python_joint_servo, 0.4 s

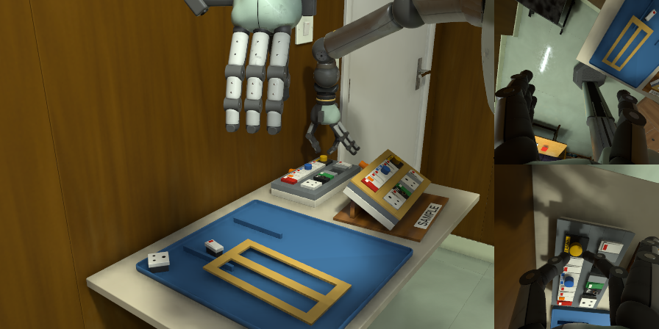R joints 83 65 -118 51 -60 19 -90, 465 -672 89, 0 1 -100, -99 14 1, 19, tips 0 -20 145, 23 98 133, 0 17 147, -23 98 133. L joints -26 136 50 124 -74 40 -110, 418 245 457, 0 0 -100, 0 -100 0, 126, tips 0 76 145, 23 -74 147, 0 -74 147, -23 -74 147. Torso joints 891. Base. Camera 279 813 598, 27 -90 -35, -96 -28 -2
right.servo_j([1.449, 1.140, -2.062, 0.892, -1.052, 0.331, -1.579])
right.gripper.move(0.019)
right.move_thumb(0.000, -0.020, 0.145)
right.move_index(0.023, 0.098, 0.133)
right.move_middle(0.000, 0.017, 0.147)
right.move_ring(-0.023, 0.098, 0.133)
left.servo_j([-0.449, 2.382, 0.864, 2.167, -1.292, 0.703, -1.918])
left.gripper.move(0.126)
left.move_thumb(0.000, 0.076, 0.145)
left.move_index(0.023, -0.074, 0.147)
left.move_middle(0.000, -0.074, 0.147)
left.move_ring(-0.023, -0.074, 0.147)
torso.move(0.891)
base.move(0.000, 0.000, 0.000)

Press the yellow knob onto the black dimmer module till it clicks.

right.servo_j([1.449, 1.144, -2.059, 0.906, -1.047, 0.313, -1.570])
right.gripper.move(0.003)
right.move_thumb(0.000, -0.012, 0.145)
right.move_index(0.023, 0.102, 0.129)
right.move_middle(0.000, 0.008, 0.147)
right.move_ring(-0.023, 0.103, 0.129)
